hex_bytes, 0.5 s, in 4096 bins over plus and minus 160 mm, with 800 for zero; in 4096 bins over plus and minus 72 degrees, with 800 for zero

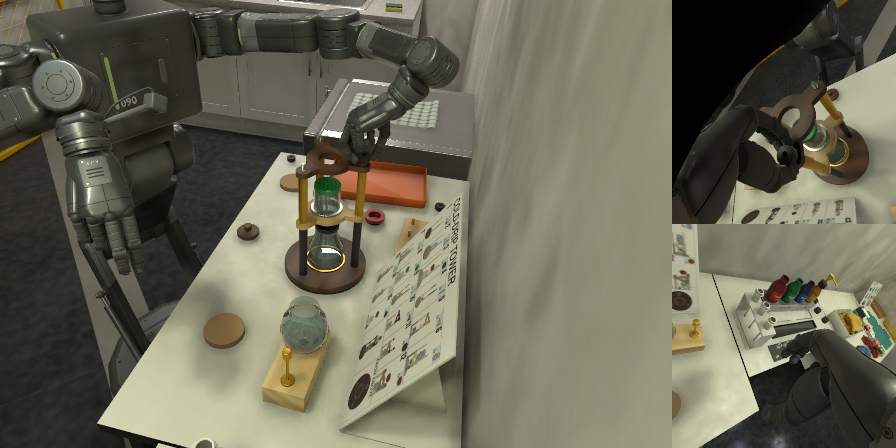R -279 462 533, 0 100 0, 45 0 -89, 69, tips 16 5 124, 21 90 125, 4 89 125, -10 40 66, -21 39 60. L 77 482 858, 0 100 0, 100 0 1, 21, tips 16 -29 124, 23 -65 125, 6 -65 125, -10 -43 56, -22 -42 51. Base. Camera 803, 3 61 79, 100 -4 0

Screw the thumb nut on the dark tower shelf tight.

8047FC7FE8008008004758008008008008008008008008008008008008008008007F98078077FB7FB77FC1781E86B8198047BA80F8037AF81A800800800800800800800800800
